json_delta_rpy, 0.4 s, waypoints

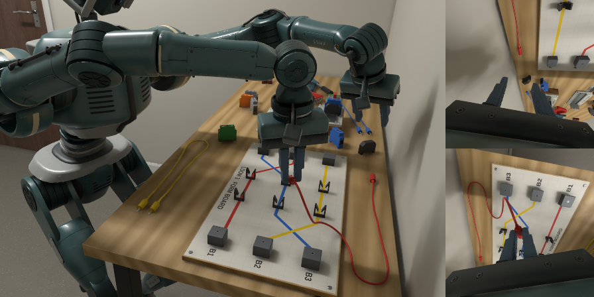R 581 19 156, 1 13 -99, -73 -67 -10, 12. L 617 323 183, 5 49 -87, -100 -1 -7, 48. Base. Camera 845 -510 498, -56 70 -45, 78 63 1

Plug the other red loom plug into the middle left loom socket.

{"right": {"grip": 0.00}, "left": {"position": {"x": 12.3, "y": 30.3, "z": -139.6}, "rotation": {"roll": 0.0, "pitch": 0.1, "yaw": 0.5}}, "base": {"forward": -0.1, "left": -0.3, "turn_left": 0.0}}
